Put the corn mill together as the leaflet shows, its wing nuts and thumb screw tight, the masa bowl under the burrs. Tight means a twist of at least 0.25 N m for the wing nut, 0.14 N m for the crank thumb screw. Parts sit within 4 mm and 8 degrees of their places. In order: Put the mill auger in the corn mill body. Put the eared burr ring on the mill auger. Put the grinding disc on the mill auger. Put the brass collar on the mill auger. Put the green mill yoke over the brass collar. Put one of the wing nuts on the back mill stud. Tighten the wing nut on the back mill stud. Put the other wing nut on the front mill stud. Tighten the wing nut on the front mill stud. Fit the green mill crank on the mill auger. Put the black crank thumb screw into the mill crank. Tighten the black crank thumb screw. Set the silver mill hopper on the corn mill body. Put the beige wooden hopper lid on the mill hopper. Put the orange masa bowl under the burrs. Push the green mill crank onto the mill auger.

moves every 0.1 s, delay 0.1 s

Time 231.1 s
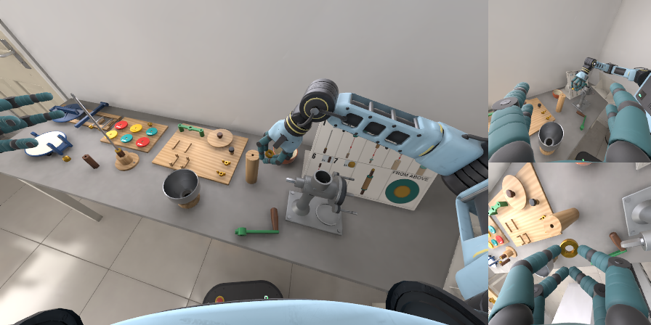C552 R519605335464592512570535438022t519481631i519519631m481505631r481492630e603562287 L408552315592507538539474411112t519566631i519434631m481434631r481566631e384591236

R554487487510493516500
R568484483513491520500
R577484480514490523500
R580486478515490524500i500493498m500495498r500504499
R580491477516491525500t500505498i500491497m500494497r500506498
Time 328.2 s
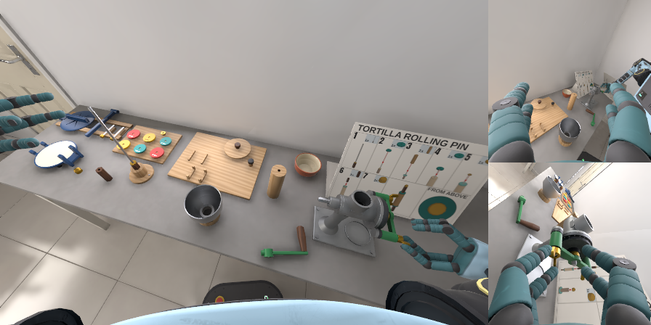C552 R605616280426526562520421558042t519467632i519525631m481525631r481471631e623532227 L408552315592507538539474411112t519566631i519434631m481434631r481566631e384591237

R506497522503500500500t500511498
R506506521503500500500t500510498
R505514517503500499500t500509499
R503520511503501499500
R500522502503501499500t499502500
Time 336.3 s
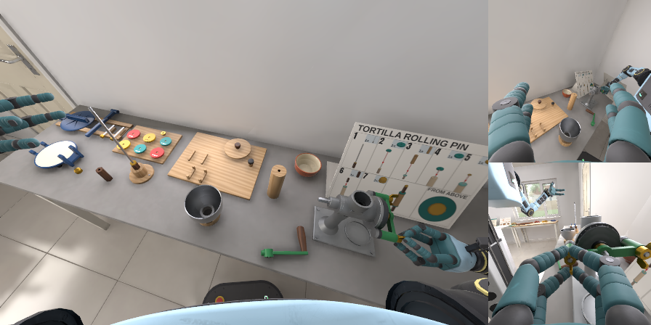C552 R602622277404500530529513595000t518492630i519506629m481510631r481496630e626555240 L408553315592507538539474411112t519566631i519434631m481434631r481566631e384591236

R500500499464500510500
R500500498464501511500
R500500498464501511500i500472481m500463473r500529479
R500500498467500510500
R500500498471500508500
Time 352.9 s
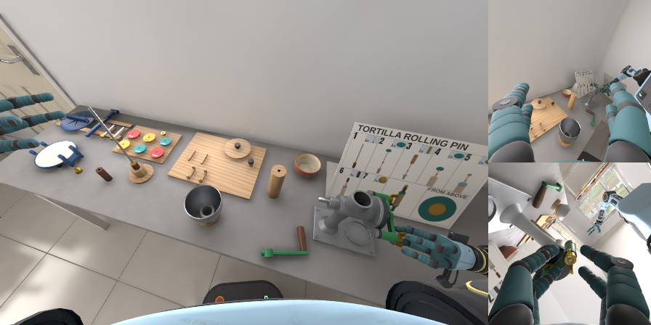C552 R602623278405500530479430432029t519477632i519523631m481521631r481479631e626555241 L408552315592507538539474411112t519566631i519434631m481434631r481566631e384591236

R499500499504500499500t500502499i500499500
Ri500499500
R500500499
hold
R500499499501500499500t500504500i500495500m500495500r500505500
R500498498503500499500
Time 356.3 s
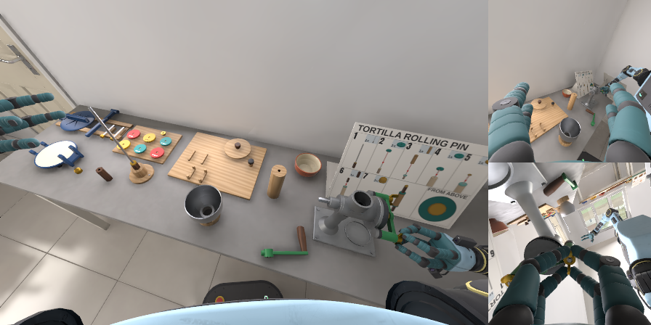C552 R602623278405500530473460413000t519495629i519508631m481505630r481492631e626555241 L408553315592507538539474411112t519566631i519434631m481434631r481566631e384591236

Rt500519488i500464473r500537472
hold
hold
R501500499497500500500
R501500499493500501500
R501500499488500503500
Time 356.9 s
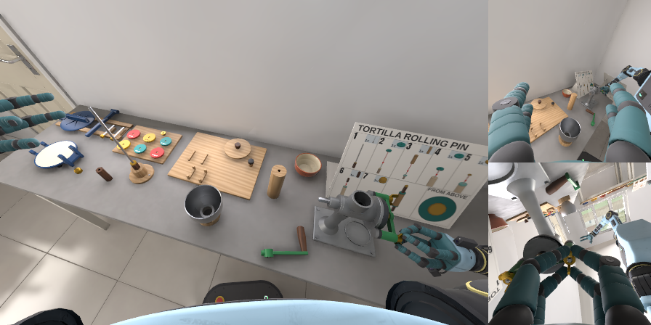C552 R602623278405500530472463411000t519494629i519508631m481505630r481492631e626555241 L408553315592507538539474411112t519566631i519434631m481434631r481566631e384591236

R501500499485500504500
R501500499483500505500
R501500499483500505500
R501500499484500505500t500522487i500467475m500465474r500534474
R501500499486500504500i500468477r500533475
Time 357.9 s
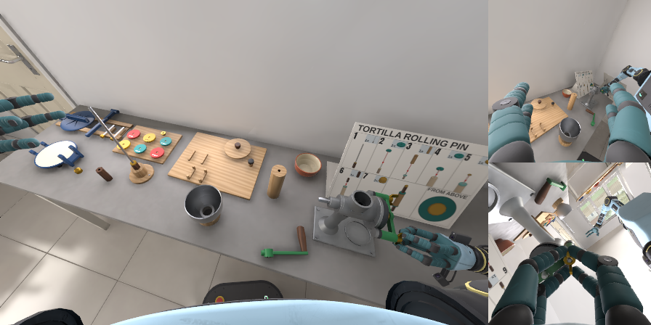C552 R602623278404500530477435427000t518491630i519505630m481509631r481495630e626555241 L408552315592507538539474411112t519566631i519434631m481434631r481566631e384591237

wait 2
Rt501518491i500476484m500470482r500525484
Rt500506497i500491495m500489495r500509495
Rt500499500i500501500m500501500r500499500
Rt500497500i500503500m500503500r500497500
Rt500496500i500505500m500504500r500495500
Rt500491500i500513500m500509499r500487500
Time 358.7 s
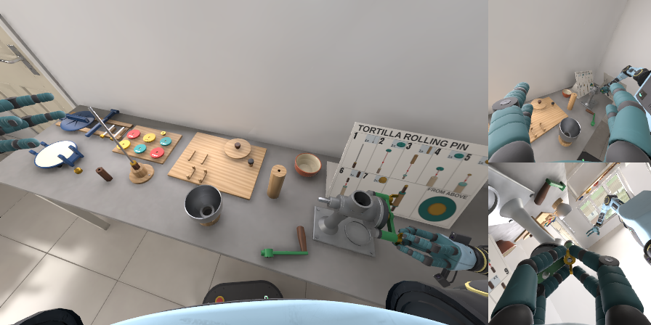C552 R602623278405500530477434429003t518488630i519507630m481512632r481493630e626555241 L408552315592507538539474411112t519566631i519434631m481434631r481566631e384591237

Ri500511500r500489500
Rt500496501i500508501m500505500r500492501
R502498499m500501500
R514496498498500498500
R527491500494501496500
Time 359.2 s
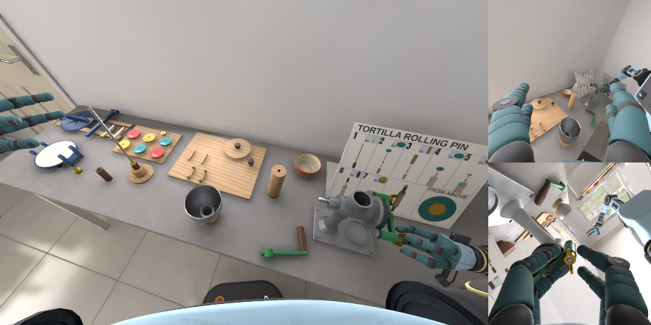C552 R602623278405500530477433429022t518480631i519519631m481520631r481482631e626555241 L408552315592507538539474411112t519566631i519434631m481434631r481566631e384591236

R531482511484502490500
R527472523473505485500
R519466532464508481500
R514464534460511479500
R512465534460515478500
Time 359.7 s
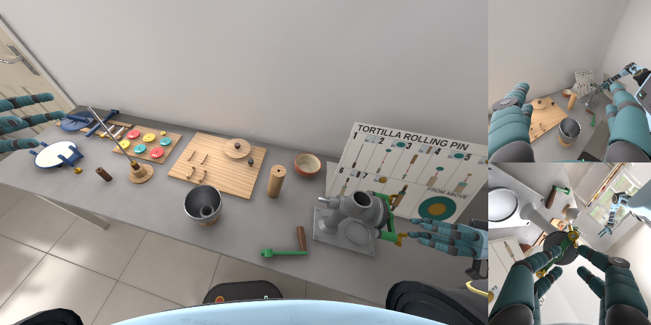C552 R612616283407520531466422448022t518481631i519519631m481519631r481481631e625544238 L408552315592507538539474411112t519566631i519434631m481434631r481566631e383591236

R512466534461518478500e485445490
R512466534464520478500
R512467533468520480500
R510470530474518483500
R508475525481515487500
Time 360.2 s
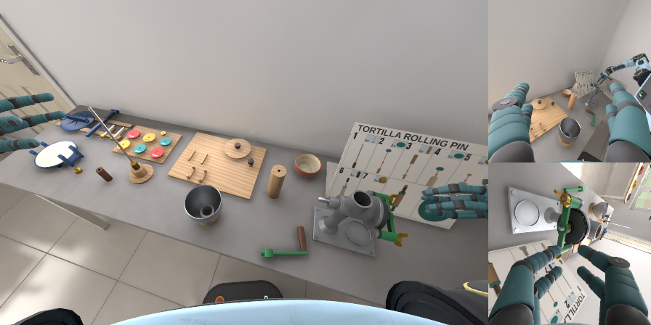C552 R617604297426561528437422502022t518481631i519519631m481519631r481481631e620523235 L408553315592507538539474411112t519566631i519434631m481434631r481566631e384591236

R505484517488510491500
R503491508
hold
hold
hold
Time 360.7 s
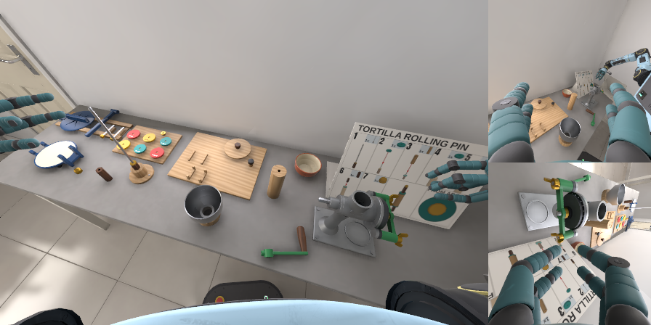C552 R620598303438574525430433525022t518481631i519519631m481519631r481481631e616515238 L408553315592507538539474412112t519566631i519434631m481434631r481566631e384591236

hold
B500502499
B499507497
B498515495
B497523492
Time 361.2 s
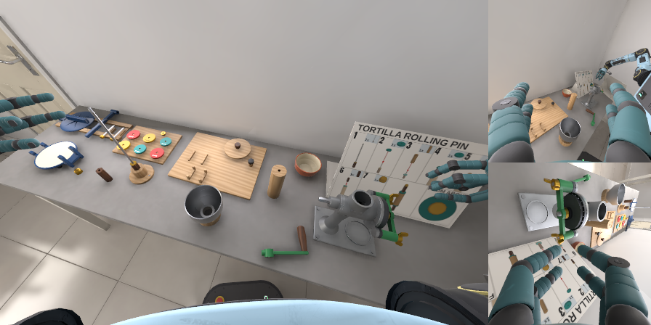C552 R620598303438574525430433525022t518481631i519519631m481519631r481481631e616515238 L408552315592507538539474412112t519566631i519434631m481434631r481566631e383591236

B496531489
B495538485
B495546483
B495552481
B494558479
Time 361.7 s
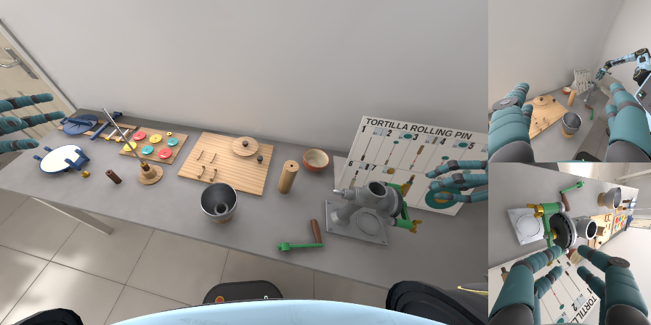C552 R620598303438574525430433524022t518481631i519519631m481519631r481481631e618515239 L407552315592507538539474411112t519566631i519434631m481434631r481566631e386591236

B493562477
B493566475
B493569474
B492572473
B492574473
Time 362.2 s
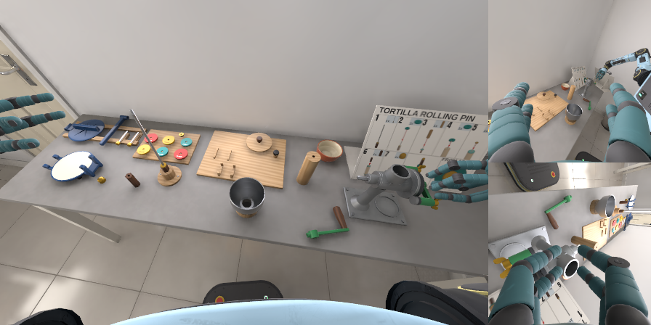C552 R620598303438574525430433524022t518481631i519519631m481519631r481481631e619515240 L408552315592507538539474411112t519566631i519434631m481434631r481566631e387591236

B492574473
B492573473
B492572474
B493570474
B493566475
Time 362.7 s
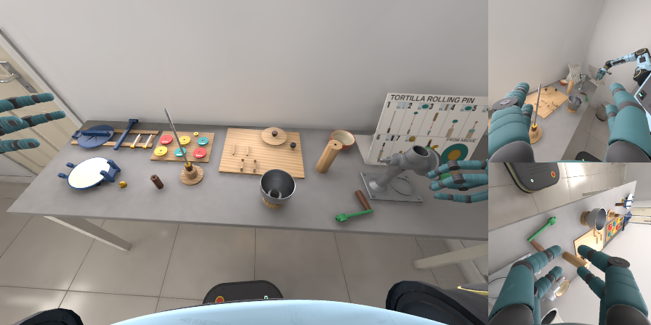C552 R620598303438574525430433525022t518481631i519519631m481519631r481481631e620515240 L408553315592507538539474411112t519566631i519434631m481434631r481566631e387591236

B493562477
B494557479
B495552481
B495545483
B495538486
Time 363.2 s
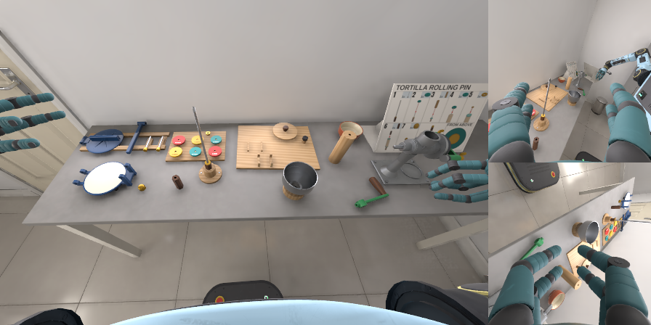C552 R620598303438574525430433525022t518481631i519519631m481519631r481481631e619515240 L408553315592507538539474411112t519566631i519434631m481434631r481566631e387591236

B496531489
B497523492
B498515494
hold
hold
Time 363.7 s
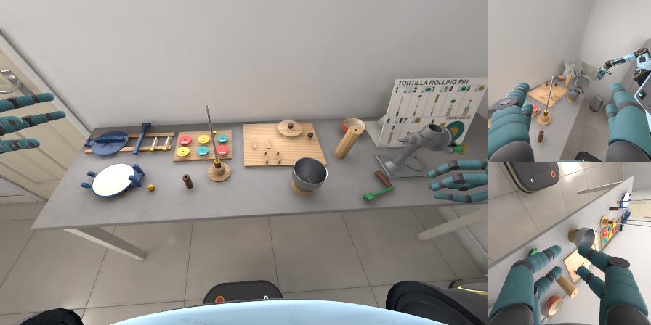C552 R620598303438574525430433525022t518481631i519519631m481519631r481481631e617515239 L408553315592507538539474411112t519566631i519434631m481434631r481566631e385591236

hold
R502501498 B500500500
R504501491496503498500e499498496
R512504478490507493500e498496489
R524508461481514488500e495493478
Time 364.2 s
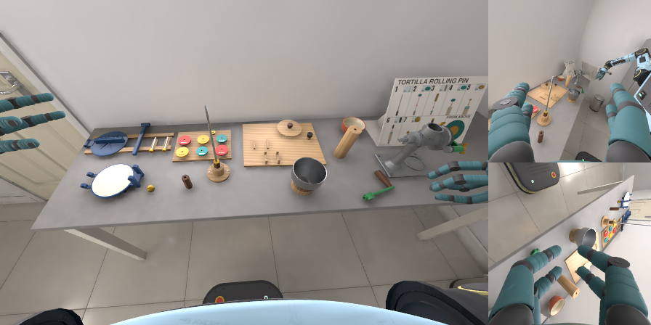C552 R621598302439575525430434527022t518481631i519519631m481519631r481481631e616515238 L408552315592507538539474411112t519566631i519434631m481434631r481566631e384591236

R538512443474522482500e493492467
R549516426470530477500e491492457
R557518413469538473500e488496447
R558520406471545470500e486502440
R553523405476549470500e484510436
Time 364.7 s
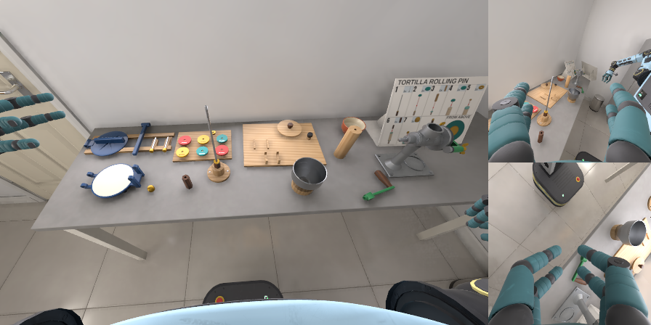C552 R637604277467594511435469569022t518481631i519519631m481519631r481481631e613512225 L408553315592507538539474411112t519566631i519434631m481434631r481566631e384591236

R544527411482549471500e483517436
R532530423489546475500e483523441
R521531439495540479500e484526449
R512528456499532483500e486525459
R505522471501523488500e489520470
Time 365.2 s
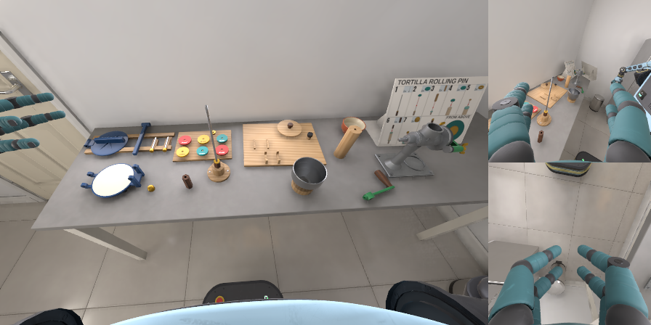C552 R652615246504600500485500599022t518481631i519519631m481519631r481481631e606519201 L408552315592507538539474411112t519566631i519434631m481434631r481566631e384591237

R502514484501515492500e493513482
hold
hold
R500501499
hold
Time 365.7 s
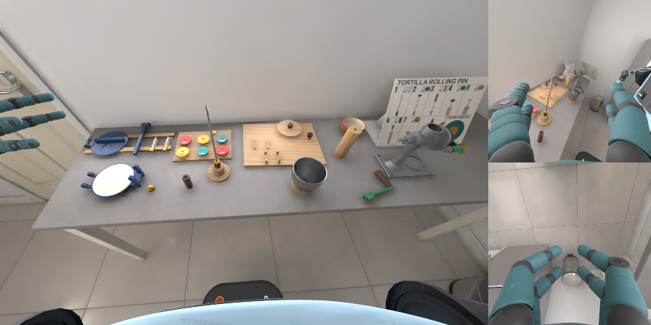C552 R653620240512599500502500600022t518481631i519519631m481519631r481481631e603524193 L408553315592507538539474411112t519566631i519434631m481434631r481566631e384591237

hold
B503500503
B512499514
B526497531
B541496548
B552496561
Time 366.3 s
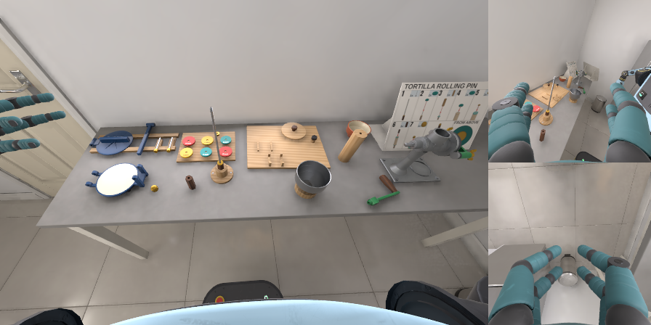C552 R654620241513599501502499600022t518481631i519519631m481519631r481481631e603524196 L408552316592507538539475411112t519566631i519434631m481434631r481566631e384591239

B557496568
B558496569
B554496564
B545497554
B533498539
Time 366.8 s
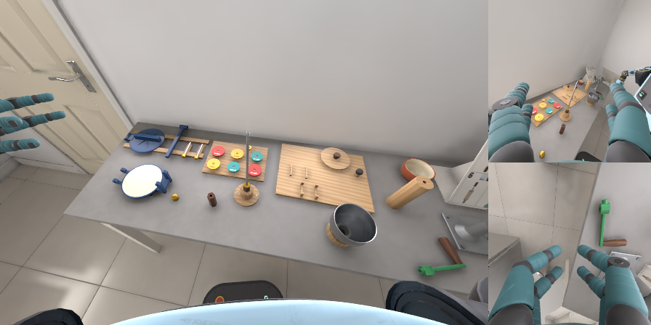C552 R653621240512599499502500600022t518481631i519519631m481519631r481481631e603524192 L408553315592507538539474412112t519566631i519434631m481434631r481566631e383591236

B518498521
hold
hold
hold
hold
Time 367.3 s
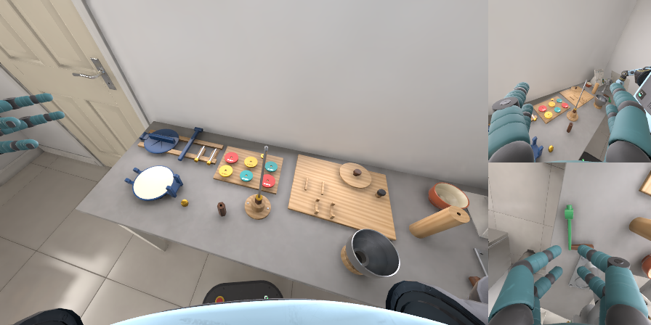C552 R653620239513599500502500600022t518481631i519519631m481519631r481481631e603524193 L408552315592507538539474411112t519566631i519434631m481434631r481566631e384591236

hold
hold
hold
hold
hold
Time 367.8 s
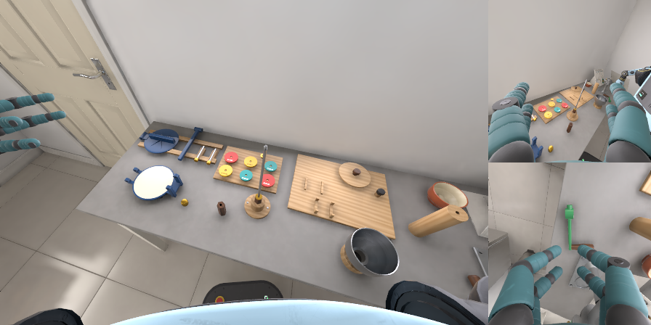C552 R653620240513599500502500600022t518481631i519519631m481519631r481481631e603524193 L408553315592507538539474411112t519566631i519434631m481434631r481566631e384591236

hold
hold
R500512500t500494500i500506500m500506500r500494500
R500525500e512503512
R501541500e520505521
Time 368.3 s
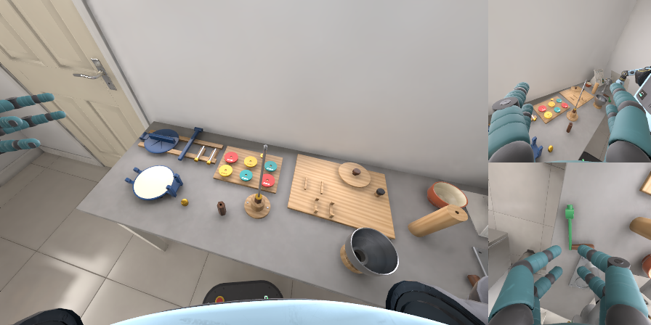C552 R654621240513599500502500600024t518480631i519520631m481520631r481480631e604524193 L408553315592507538539474411112t519566631i519434631m481434631r481566631e384591237

R501550501e523511523
R501552501500499500500
R500550501
R500543500
R500534499
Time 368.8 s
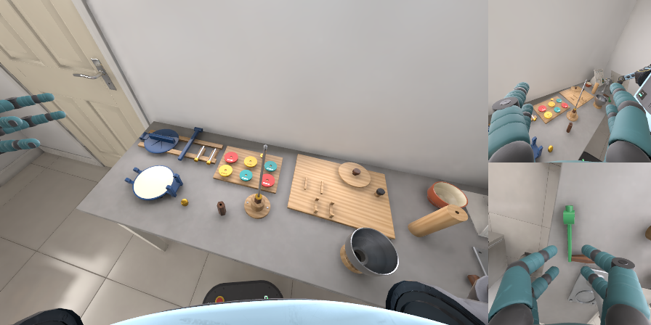C552 R654639240512599500501500600034t518475631i519525631m481525631r481475631e612529201 L408553315592507538539474411112t519566631i519434631m481434631r481566631e384591237

R500522499
hold
hold
hold
hold
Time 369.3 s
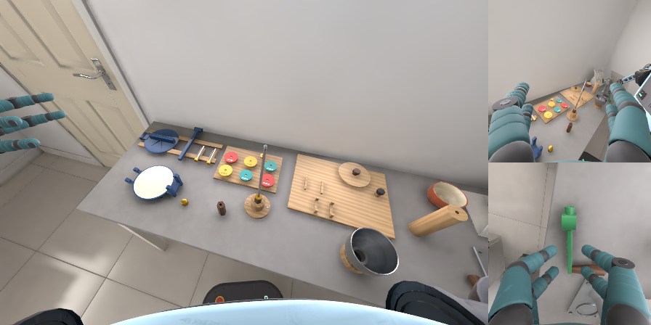C552 R654648240512599500501500600034t518475631i519525631m481525631r481475631e616533205 L408553315592507538539474411112t519566631i519434631m481434631r481566631e384591237

R501510500
R502521500
R503527500
R503527500e509518511
R503523500e508516511
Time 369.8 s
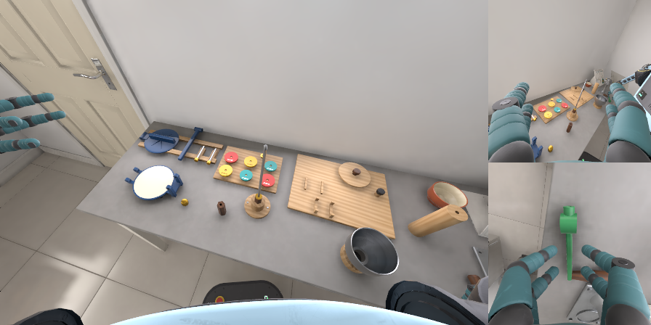C552 R655654240512599500501500600034t518475631i519525631m481525631r481475631e618536208 L408553315592507538539474411112t519566631i519434631m481434631r481566631e384591237

R502519499e506514508
R501513499e504509506
Re502505503
hold
hold
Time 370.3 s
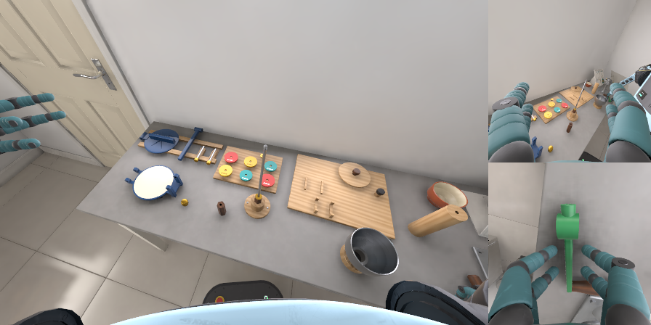C552 R655660240512599500501500600034t518475631i519525631m481525631r481475631e620541211 L408553315592507538539474411112t519566631i519434631m481434631r481566631e384591237

hold
Rt500506500i500494500m500495500r500506500
hold
Rt500506500i500494500m500495500r500506500
Rt500506500i500494500m500495500r500506500
Rt500506500i500494500m500495500r500506500
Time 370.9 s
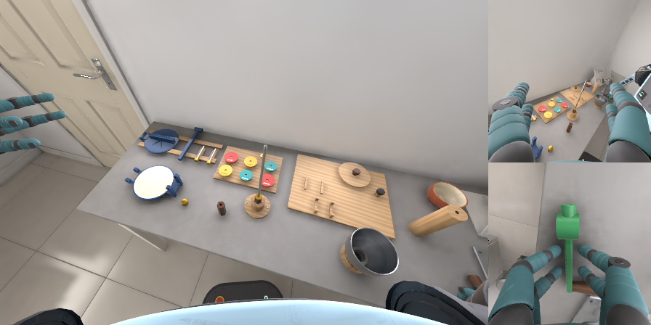C552 R655661240512599500501500600022t518481631i519519631m481520631r481481631e620541211 L408553315592507538539474411112t519566631i519434631m481434631r481566631e384591237

Rt500506500i500494500m500495500r500506500
Rt500506500i500494500m500495500r500506500
Rt500506500i500494500m500495500r500506500
Rt500501500i500494500m500495500r500506500
Ri500499499m500495500r500501499
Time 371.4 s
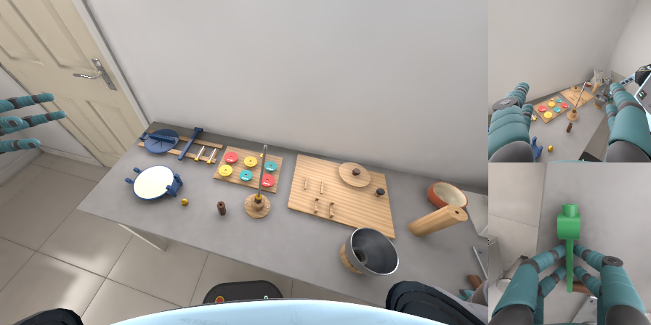C552 R655660240512599500501500600007t518489632i519512632m481513631r481488632e620541211 L408553315592507538539474411112t519566631i519434631m481434631r481566631e384591237

Rm500497500
Rt500513495i500483492m500486494r500517492
Rt500523489i500469483m500473484r500532482
Rt501528483i500461473m500464474r500540472
R500494499
R500484499m500464474r500537473
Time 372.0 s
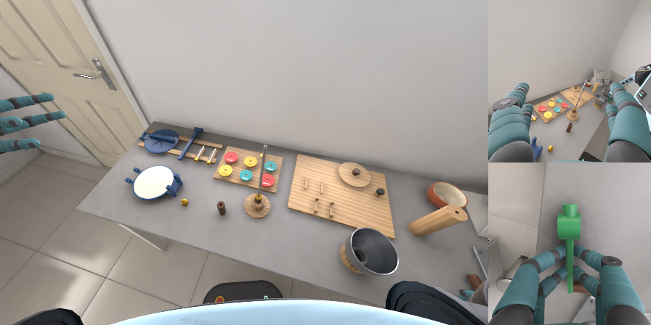C552 R655661240512599500501500600003t518491631i519511631m481510631r481491631e620541211 L408553315592507538539474411112t519566631i519434631m481434631r481566631e384591237

R500473501501497500500t500526484
R500466505503492500500
R499460511507483499500
R498455518510474497500
R499450524513467495500e475489464
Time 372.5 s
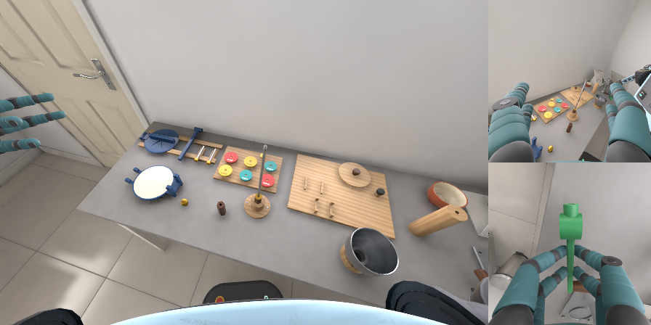C552 R655650242513599505491497600003t518492631i519511631m481510631r481491631e617536206 L408553315592507538539474411112t519566631i519434631m481434631r481566631e384591237

R501447530514463493500e474496463
R505447534515461491500e476505465
R509448538515460489500e481513471
R516453543514460487500e491520482
R524458548512461485500e501527493
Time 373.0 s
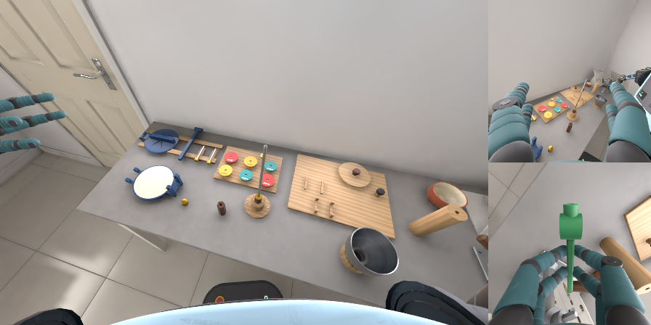C552 R657630256514594529443484580003t518492631i519511631m481510631r481491631e608534193 L408553315592507538539474411112t519566631i519434631m481434631r481566631e384591237

R531466552510462483500
R536474553509464482500t500525485m500464473
R535481549507469483500
R532487542505475485500
R523492530503482489500
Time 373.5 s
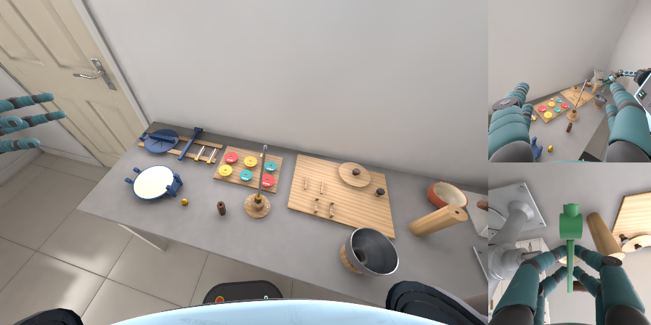C552 R670618276515587548409493541003t518492631i519511631m481510631r481491631e611545195 L408553315592507538539474411112t519566631i519434631m481434631r481566631e384591237

R513495517502489493500
hold
R501498501501499498500
hold
hold
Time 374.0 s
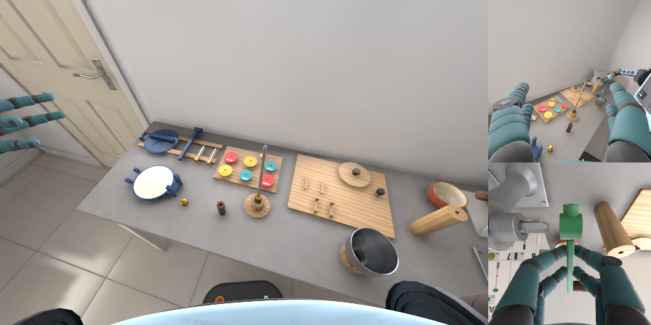C552 R675617282515584551404500529003t518492631i519511631m481510631r481491631e615549200 L408553315592507538539474411112t519566631i519434631m481434631r481566631e384591237

hold
R501498498502500499500
R503497497504500499500i500461472m500463472r500536474
R505497495506500498500
R506497495506500498500
R506497495506500498500
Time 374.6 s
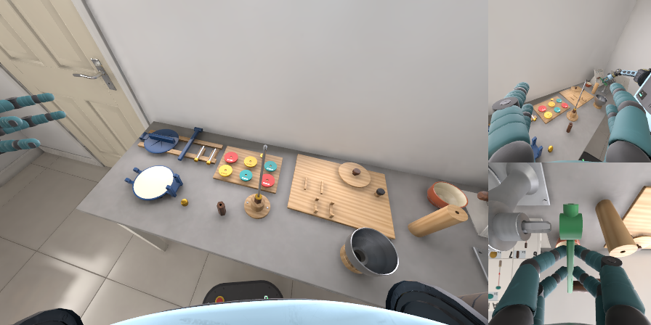C552 R676616281517583554404500530003t518492631i519511631m481510631r481491631e615550199 L408553315592507538539474411112t519566631i519434631m481434631r481566631e384591236

R506497495
R506497496
R506498496
R507498497501500500500
R507499497
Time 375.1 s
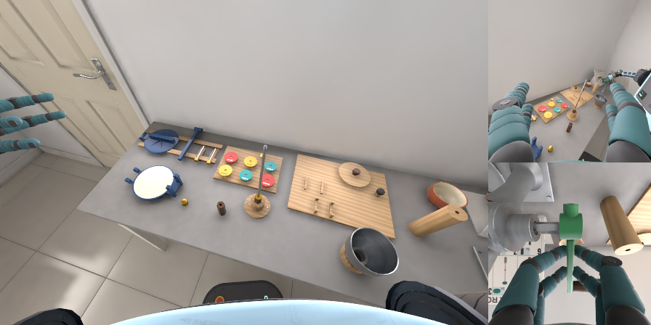C552 R678616280518579558404500530003t518492631i519511631m481510631r481491631e614552198 L408553315592507538539474411112t519566631i519434631m481434631r481566631e384591237

R507499497
R507499496
R506499496
R507499496
R507499497
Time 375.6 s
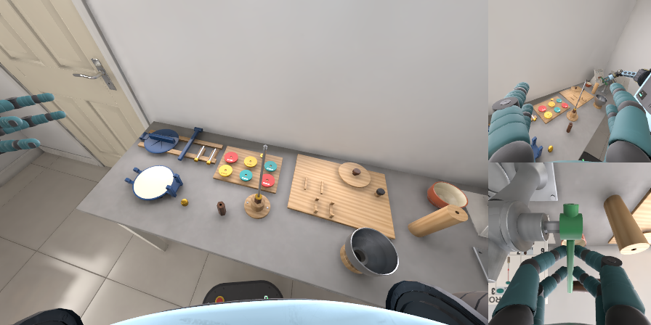C552 R681616279518579558404500529003t518492631i519511631m481510631r481491631e615553199 L408553315592507538539474411112t519566631i519434631m481434631r481566631e384591236

R507499496
R507499497
R506499497m500463471
R504499497
hold
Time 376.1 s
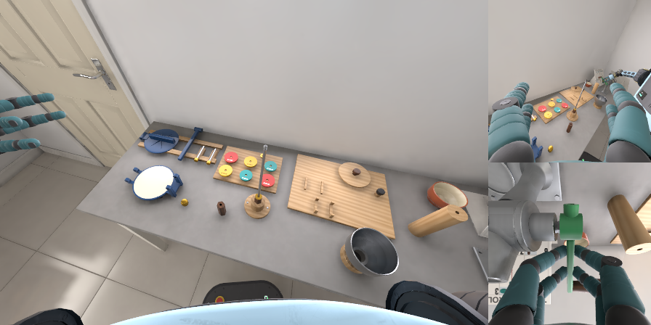C552 R684616278518579558404500529003t518492631i519511631m481510631r481491631e616554200 L408553315592507538539474411112t519566631i519434631m481434631r481566631e384591236

hold
hold
R500499499498500500500e500501501
R501500500495500501500
R501502501492500502500
R501503502489500503500
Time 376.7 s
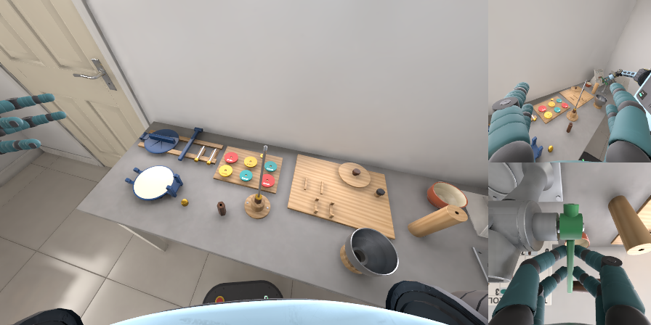C552 R685616278518580557404500530003t518492631i519511631m481510631r481491631e616555201 L408553315592507538539474411112t519566631i519434631m481434631r481566631e384591236

R500504503486500504500
R500505503484500504500
R500506503483500505500
R500506503483500505500
R500506503483500505500t500524486i501461472m501462470r501536475
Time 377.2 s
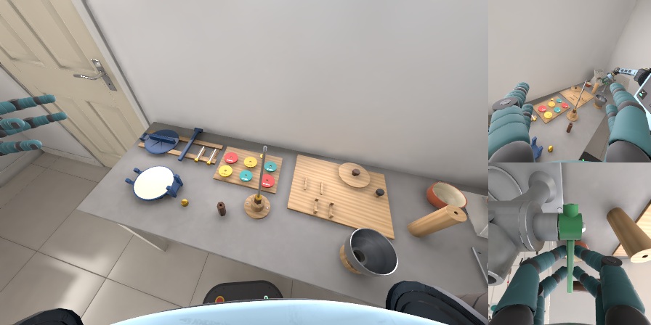C552 R685619279513590541404500529003t518491631i519511631m481510631r481491631e620551210 L408553315592507538539474411112t519566631i519434631m481434631r481566631e384591236

R500506502483500505500
R500506502483501505500
R500507502482501504500
R500507501482501504500
R500507501482501504500
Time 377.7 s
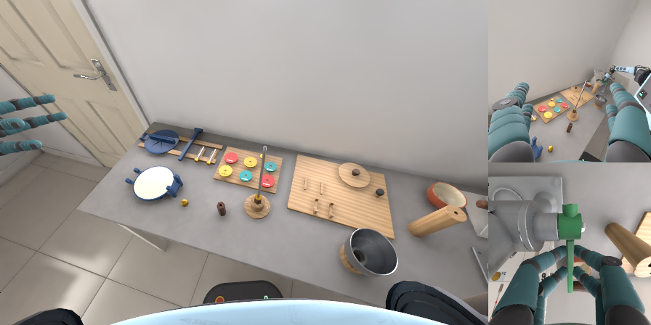C552 R685622280505598519404500529003t518491631i519511631m481510631r481491631e624549223 L408553315592507538539474412112t519566631i519434631m481434631r481566631e384591236

R500507500482500505500
R500507500483500505500
R499506500485500504500
R499504500488500503500
R499503499491500502500
